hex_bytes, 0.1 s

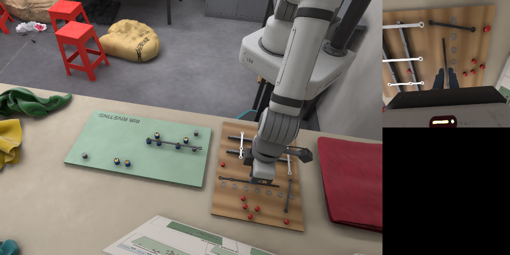R 189 609 322, 0 100 -1, -15 -1 -99, 11. Base. Camera 650, 2 77 63, 100 -2 0

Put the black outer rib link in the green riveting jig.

7FA7FD83F800800800E6C800800800
